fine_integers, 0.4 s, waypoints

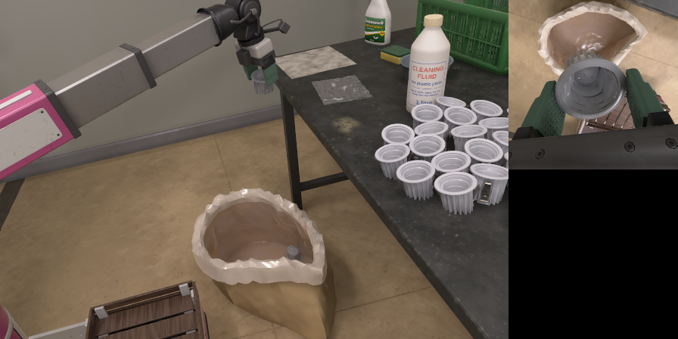R 754 376 874, 16 8 -98, 46 -89 0, 66. Camera 554 -639 1263, 11 83 -55, 97 -22 -14
75437,37647,87428,-30002,-7401,-2720,6596

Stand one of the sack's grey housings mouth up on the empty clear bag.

90475,37939,88672,-30090,-7101,-2674,5993
